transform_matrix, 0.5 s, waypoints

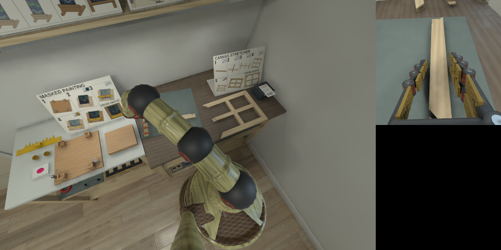R 572 193 40, -1 -81 -58, -100 1 1, 47. Base. Camera 42 183 911, 46 -11 -88, -22 -98 1
matrix: 0.004 -1.000 -0.010 0.572 -0.580 0.006 -0.815 0.193 0.815 0.009 -0.580 0.040; gripper: 0.047
base: 0.000 0.000 0.000

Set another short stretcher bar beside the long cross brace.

matrix: 0.004 -1.000 -0.010 0.572 -0.580 0.006 -0.815 0.193 0.815 0.010 -0.580 0.039; gripper: 0.024
